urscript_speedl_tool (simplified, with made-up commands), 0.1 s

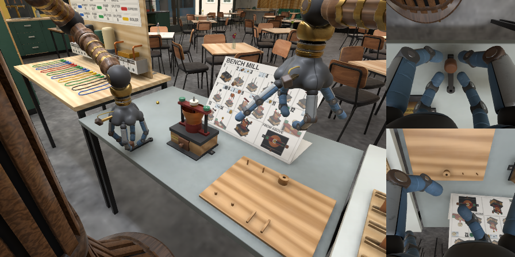R 271 295 524, 0 100 0, -5 0 100, 45, tips 0 -32 163, 146 0 158, 0 32 163, -143 0 160. L -263 520 745, 0 100 0, -100 0 -5, 45, tips 0 33 179, 33 0 179, 0 -32 179, -33 0 179. Base. Camera 1343, 0 52 85, 100 0 0

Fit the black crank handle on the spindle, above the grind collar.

right: speedl(in_tool([0.000, 0.000, 0.000, 0.00, 0.00, 0.00]), a=5)
right: rq_move(196)
right: set_thumb([0.000, 0.000, 0.000])
right: set_index([0.000, 0.000, 0.000])
right: set_middle([0.000, 0.000, 0.000])
right: set_ring([0.000, 0.000, 0.000])
left: speedl(in_tool([-0.001, 0.000, 0.024, 0.00, 0.00, 0.00]), a=5)
left: rq_move(196)
left: set_thumb([0.000, 0.000, 0.000])
left: set_index([0.000, 0.000, 0.000])
left: set_middle([0.000, 0.000, 0.000])
left: set_ring([0.000, 0.000, 0.000])
set_base([0.000, 0.000, 0.00])
